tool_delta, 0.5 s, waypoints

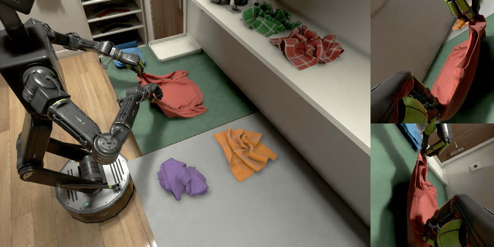R -150 876 914, 39 90 18, -3 -19 98, 0, tips 16 39 125, 23 50 126, 4 47 126, -12 47 122, -28 49 109. L -254 878 1140, 40 91 16, -90 35 27, 0, tips 17 -40 123, 23 -46 124, 5 -47 125, -13 -47 122, -28 -49 109. Base. Camera 1803, 0 76 65, 100 0 0

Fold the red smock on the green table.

R570466501503504492500t502529487i496484493m501493496r500501500l500500500 L550561502496503507500t502480491i496512494m500507496r500500500l500500500 B500500500
